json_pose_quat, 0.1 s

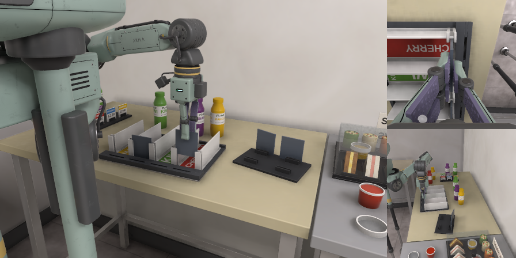R 475 -142 963, 0 1 -100, -100 -4 0, 3. Base. Camera -177 -479 1241, 84 41 -34, 44 -90 1
{"arm": {"position": [0.475, -0.142, 0.963], "rotation": [0.003, -0.722, 0.691, 0.004], "gripper": 0.003}, "base": [0.000, 0.000, 0.000]}

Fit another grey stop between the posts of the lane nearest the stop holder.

{"arm": {"position": [0.475, -0.142, 0.940], "rotation": [0.002, -0.722, 0.692, 0.003], "gripper": 0.000}}
